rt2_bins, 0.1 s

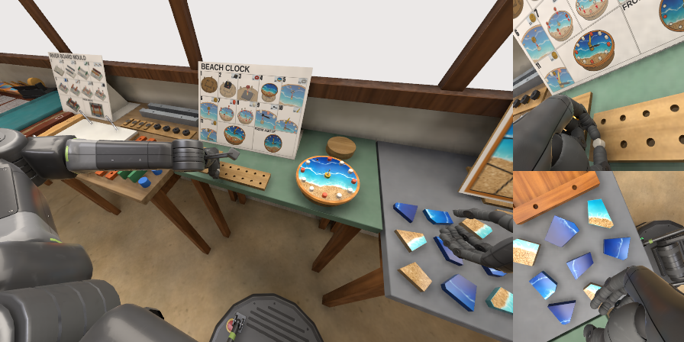R 435 -270 900, 71 34 -61, -55 -26 -79, 20, tips 15 30 125, 21 65 125, 4 65 125, -13 65 121, -27 67 109. L 469 337 793, 4 2 -100, -90 -43 -5, 1, tips 18 -34 106, 18 -58 107, 7 -44 65, -10 -41 58, -22 -41 52. Base. Camera 158 32 1251, 59 29 -75, 37 -93 -7

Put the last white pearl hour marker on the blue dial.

0 128 128 128 128 128 128 200 128 128 128 128 128 128 128 128 128 128 128 128 128 128 128 128 128 130 128 128 128 255 128 128 128 128 128 128 128 127 128 128 128 128 128 128 128 128 128 128
